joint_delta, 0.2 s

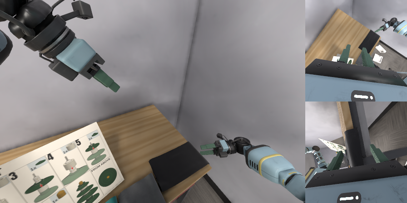R joints 51 49 -42 57 -41 80 -30, 485 -335 790, 12 95 -28, 12 -29 -95, 81. L joints 128 36 -62 111 -83 90 33, 454 83 1247, 39 -41 -83, -73 -68 0, 35. Torso joints 438. Base. Head -6 34. Camera 184 -9 1367, 82 -8 -57, -10 -100 0

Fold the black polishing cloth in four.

R475509502552502462510500 L499500499500499499500500 B500500500
